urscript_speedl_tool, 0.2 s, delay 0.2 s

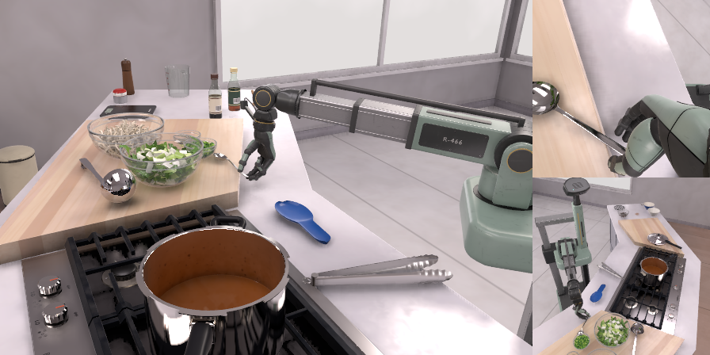R -53 587 1331, -56 71 -43, 56 71 43, 30, tips 15 25 125, 23 70 125, 6 69 125, -10 40 66. Camera 637, 1 41 91, 100 -1 0

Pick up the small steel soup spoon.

speedl(in_tool([0.002, 0.003, 0.009, 0.66, 0.03, 0.01]), a=5)
rq_move(203)
set_thumb([0.000, 0.003, 0.004])
set_index([0.000, -0.012, 0.000])
set_middle([0.005, -0.002, 0.000])
set_ring([0.000, 0.004, 0.005])
